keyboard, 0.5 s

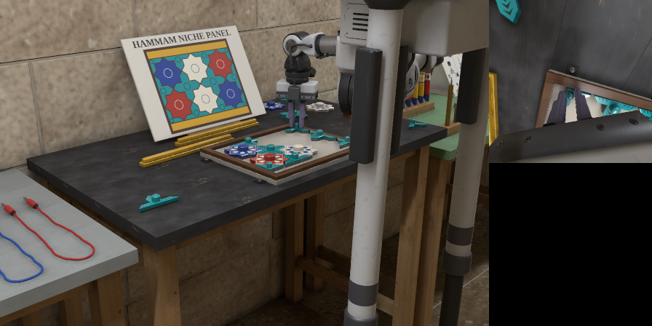R 141 466 1610, 0 100 0, 95 0 -32, 17. Base. Camera 504, -1 34 94, 100 2 0

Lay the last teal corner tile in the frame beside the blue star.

> d6 r17 w2 z6
